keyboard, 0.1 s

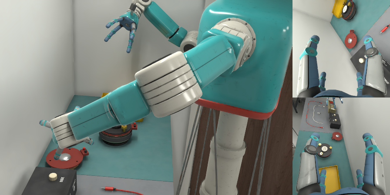R -82 424 1398, -39 58 -72, -73 29 62, 126, tips 0 -73 123, 72 0 123, 0 72 123, -72 0 123. L -186 542 858, -20 55 81, 93 37 -2, 126, tips 0 73 123, 73 0 123, 0 -73 123, -73 0 123. Base. Camera 801, 3 44 90, 100 -7 0

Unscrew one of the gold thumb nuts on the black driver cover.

R> a1 L> a1 f1 B 0 1 -0.7
